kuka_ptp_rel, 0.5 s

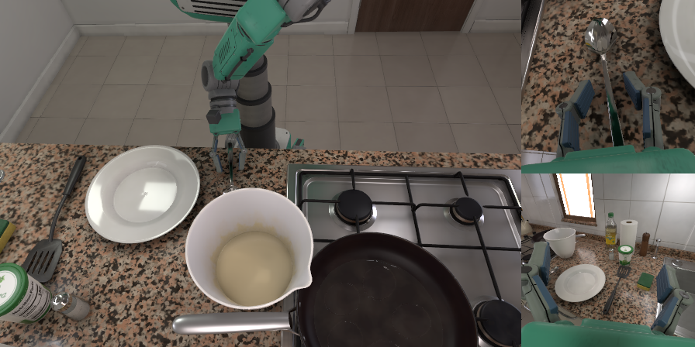R joints 159 -3 -54 130 -80 101 -126, 432 -397 386, 78 62 -7, 59 -77 -25, 116. L joints 115 -4 43 121 58 79 155, 463 102 22, 71 29 -64, 37 -93 0, 40. Torso joints 359. Base. Camera 894 347 686, -53 -21 -82, -29 96 -6

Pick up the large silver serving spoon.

R: PTP_REL {A1 -0.10, A2 0.01, A3 0.10, A4 -0.12, A5 0.11, A6 -0.07, A7 0.07}
L: PTP_REL {A1 -1.21, A2 -0.40, A3 -0.69, A4 -0.76, A5 -0.82, A6 -0.02, A7 0.45}
